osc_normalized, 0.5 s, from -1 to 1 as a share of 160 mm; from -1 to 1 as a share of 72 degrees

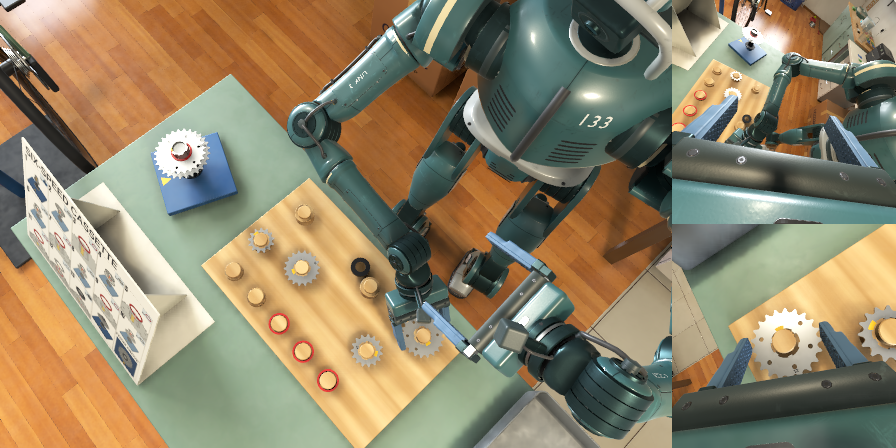R 451 62 46, 33 54 -77, 85 -53 0, 85. L 443 33 449, -26 -81 -53, -95 11 30, 110. Base. Camera 665 -16 1084, -27 -18 -95, -61 80 2

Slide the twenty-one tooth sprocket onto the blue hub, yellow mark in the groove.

[0.004, -0.031, 0.175, 0.000, 0.000, -0.033, -0.35, 0.000, 0.000, 0.000, 0.000, 0.000, 0.000, -1.00, 0.000, 0.000, 0.000]
